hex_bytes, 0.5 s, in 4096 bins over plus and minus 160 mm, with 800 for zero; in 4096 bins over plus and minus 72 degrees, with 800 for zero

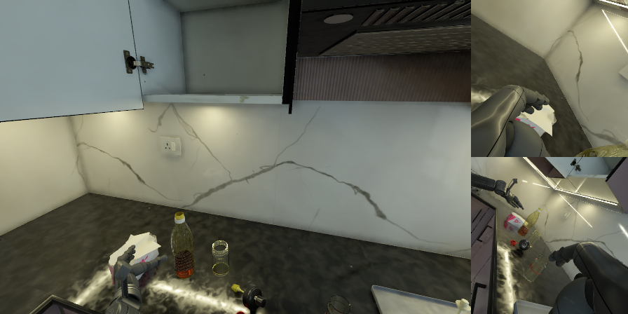R 508 482 136, -46 82 35, -65 -58 50, 96, tips 15 -12 123, 23 106 124, 6 106 125, -10 40 66, -21 39 60. L -273 477 484, 29 21 93, 96 0 -30, 96, tips 15 12 123, 21 -106 124, 4 -106 125, -13 -107 122, -28 -104 102. Base. Head 23 18. Camera 658, 0 31 95, 100 0 0

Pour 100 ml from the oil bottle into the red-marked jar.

7ED7F08027FC80180100080080080080080080080080080080080080080080080080481180B800800800000800800800800800800800800800800800800800800800A862EE89B800800
